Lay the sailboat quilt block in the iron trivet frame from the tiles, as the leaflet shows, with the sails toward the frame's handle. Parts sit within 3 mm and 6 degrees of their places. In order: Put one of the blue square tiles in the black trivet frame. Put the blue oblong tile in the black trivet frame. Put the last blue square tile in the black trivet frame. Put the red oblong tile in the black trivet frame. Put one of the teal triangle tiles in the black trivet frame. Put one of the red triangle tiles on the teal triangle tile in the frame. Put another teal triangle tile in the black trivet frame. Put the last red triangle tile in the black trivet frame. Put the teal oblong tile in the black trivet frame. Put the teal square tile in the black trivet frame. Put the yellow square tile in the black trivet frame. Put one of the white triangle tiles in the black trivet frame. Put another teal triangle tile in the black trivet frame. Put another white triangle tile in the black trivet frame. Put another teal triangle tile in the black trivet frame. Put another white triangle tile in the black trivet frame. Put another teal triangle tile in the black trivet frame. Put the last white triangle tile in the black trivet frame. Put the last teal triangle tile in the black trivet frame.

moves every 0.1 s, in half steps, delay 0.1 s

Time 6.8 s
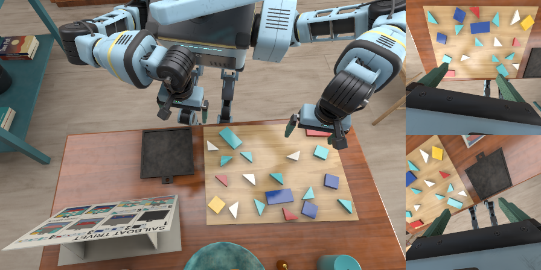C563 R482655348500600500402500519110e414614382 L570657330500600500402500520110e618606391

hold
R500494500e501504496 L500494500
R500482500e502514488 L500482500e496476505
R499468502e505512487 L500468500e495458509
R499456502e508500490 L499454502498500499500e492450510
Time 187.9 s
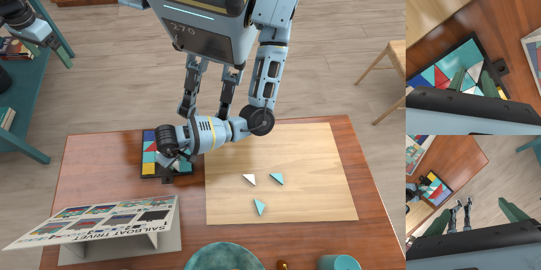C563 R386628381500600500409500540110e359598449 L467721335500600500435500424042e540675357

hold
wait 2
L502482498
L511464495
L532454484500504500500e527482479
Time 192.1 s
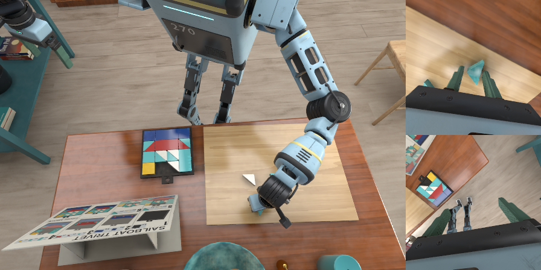C563 R386628381500600500409500540110e359598449 L546723294501600500403501474042e592657355

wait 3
L500500500500500500495
hold
hold
L498484500
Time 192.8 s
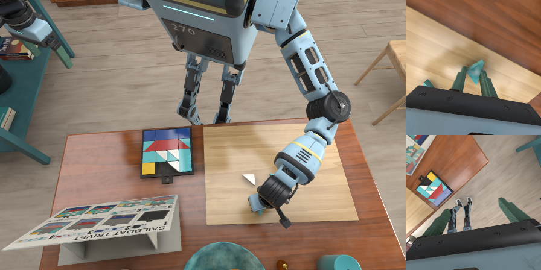C563 R386628381500600500409500540110e359598449 L546723294500600500403500474030e592657355

L494468501500502500500
L487462505500510500500
L481464508500518500500
L473468511500528500500
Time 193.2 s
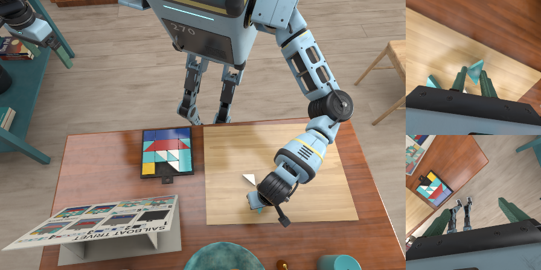C563 R387628381500600500409500540110e359598449 L544716295501600500402501480030e592656354

L464472514500536500500
L458480517500538500500
L454486519502538500500
L449492520502538500500
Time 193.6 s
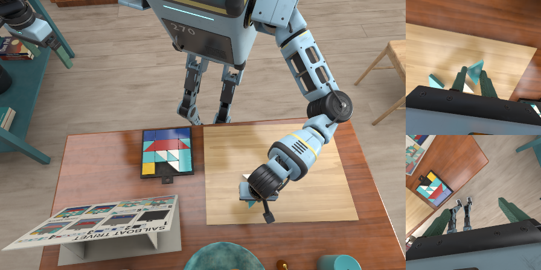C563 R386628381500600500409500540110e359598449 L536711298501600499400501506030e591654353

L449496520500536500500
L451500521500536500500
L451500521500538500500
L449498520500538500500
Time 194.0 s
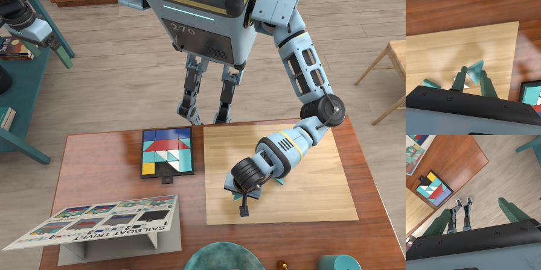C563 R386628381500600500409500540110e359598449 L525710303500600500406500535030e585656351

L451500521500538500500
L449500520500538500500
L450500518500536500500
L451500521502536500500
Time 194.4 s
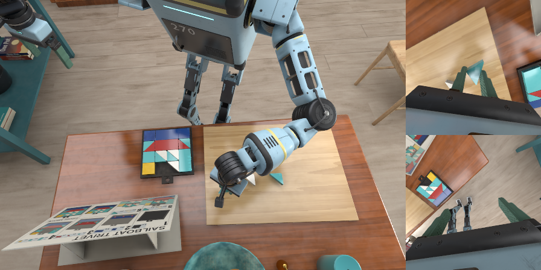C563 R387628381500600500409500540110e359598449 L513710307500600499420501561030e579657348

L451500521502538500500
L451500521500538500500
L449500520500538500500
L449498520500538500500
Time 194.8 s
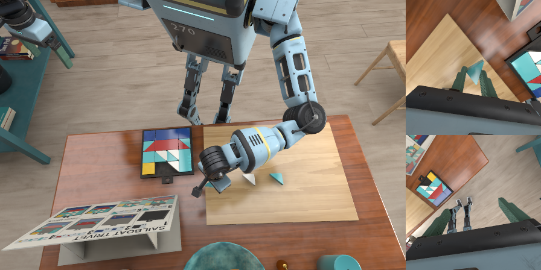C563 R387628381500600500409500540110e359598449 L502710312500600500441500581030e572658347

L451498521500538500500
L451500521500536500500
L449500520500536500500
L449500520500538502500
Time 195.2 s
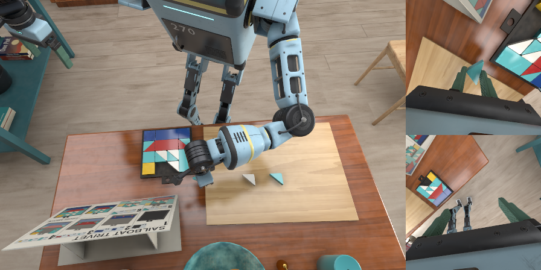C563 R387628381500600500409500540110e359598449 L491710317500600500467500594030e563658345

L451500521500538500500e462492494
L451500521500538500500
L450498518500538500500
L451500521502536500500
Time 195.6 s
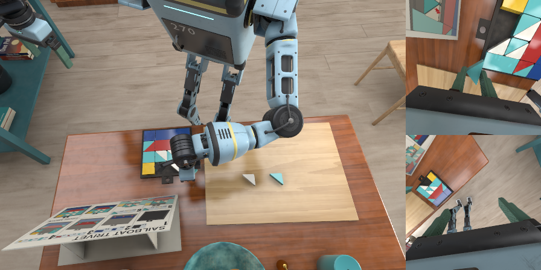C563 R387628381500600500409500540110e359598449 L480710321500600500496500600030e555657344

L453500521502536500500
L456504519500538500500
L458504517500538500500
L462506516500538500500
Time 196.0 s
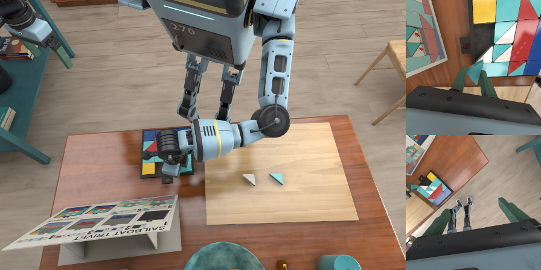C563 R386628381500600500409500540110e359598449 L470711325500600500525500597030e545657344

L468510514500538500500
L473512511500536502500
L477512507500536502500
L485516506500534500500
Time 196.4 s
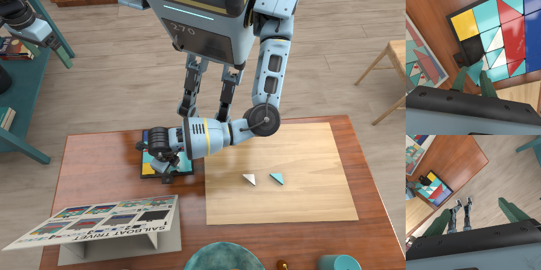C563 R386628381500600500409500540110e359598449 L463713328500600500552500586030e539656345

L489516505500526500500
L496516502500514500500
L500516500500506500500
L500510500
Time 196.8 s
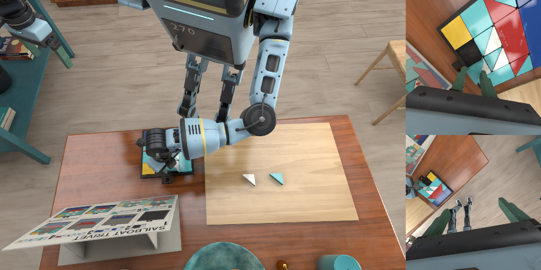C563 R386628381500600500409500540110e359598449 L461716329500600500565500576030e536657345

hold
hold
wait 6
L498504500
L498508500
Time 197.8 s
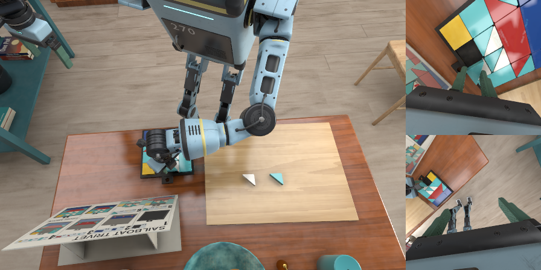C563 R386628381500600500409500540110e359598449 L461717329500600500565500576030e536657346

L498510500500502498500
L500510500
L500510500500500500500
L502510500
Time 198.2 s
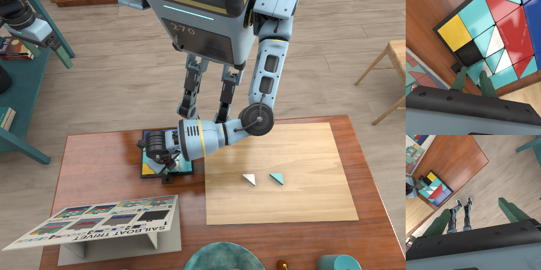C563 R386628381500600500409500540110e359598449 L461720329501600500566499575030e535658346

L504508500
L504506498
L502504498
hold
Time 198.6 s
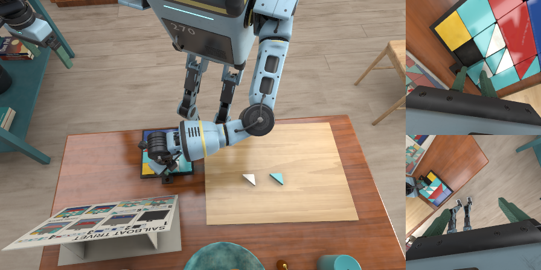C563 R387628381500600500409500540110e359598449 L462721329500600500566500575030e536659346

hold
hold
L500500500500500500512
hold
hold
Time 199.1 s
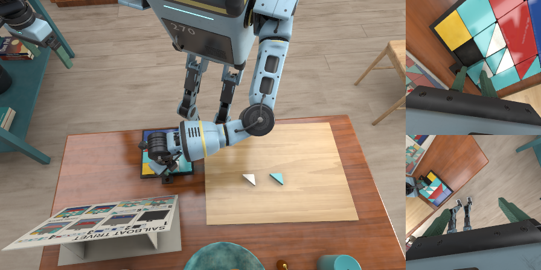C563 R386628381500600500409500540110e359598449 L462722329500600500566500575039e536659346

hold
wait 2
L504482500
L512464499
L535452496e540476482
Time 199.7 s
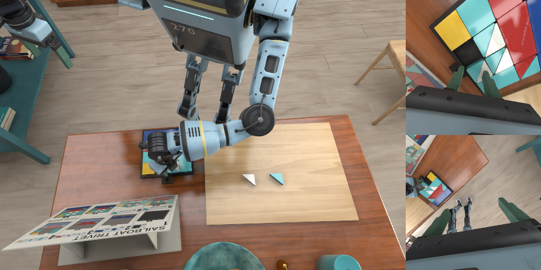C563 R386628381500600500409500540110e359598449 L462720329500600500566499575042e536659346

L561454493
L584468491
L598484491500502500500
L604494490
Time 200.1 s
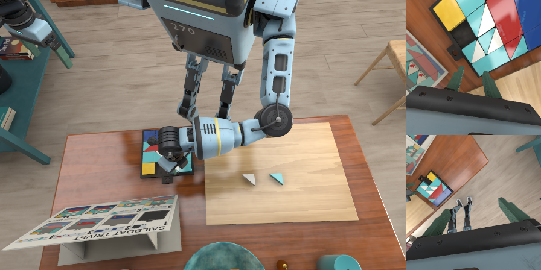C563 R386628381500600500409500540110e359598449 L474711327500600500566500575042e549655343

L602500488502502500500
L602502490
L604500490500502500500
L604500490
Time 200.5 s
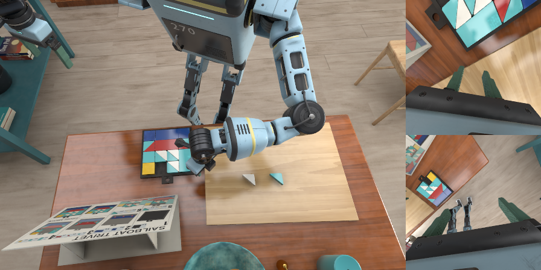C563 R386628381500600500409500540110e359598449 L497710325500600500567500574042e571653344

L602502490e588472524
L602502490502502500500
L600502489
L592508490500502500500
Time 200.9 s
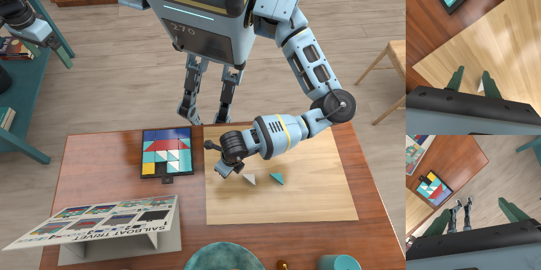C563 R386628381500600500409500540110e359598449 L520710323499600500568501573042e592648350

L579514493
L559522493
L537528494
L518526498
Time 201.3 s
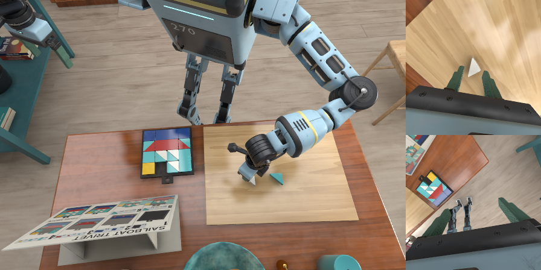C563 R387628381500600499409500540110e359598449 L537713321499600500569501573042e604644357

L506520499
hold
hold
L500500502
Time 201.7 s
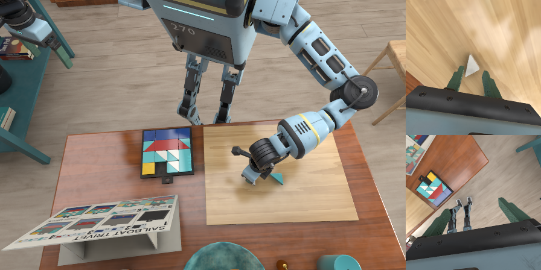C563 R386628381500600500409500540110e359598449 L540717321499600500568501573042e605645358

hold
hold
hold
hold
L498510500500502498500
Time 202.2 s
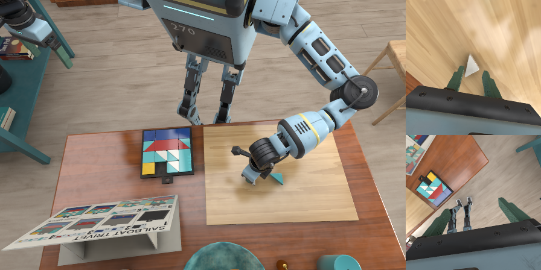C563 R386628381500600500409500540110e359598449 L540717321499600500568501573042e605644358

L496518502
L496520502
L498518500
L500514500
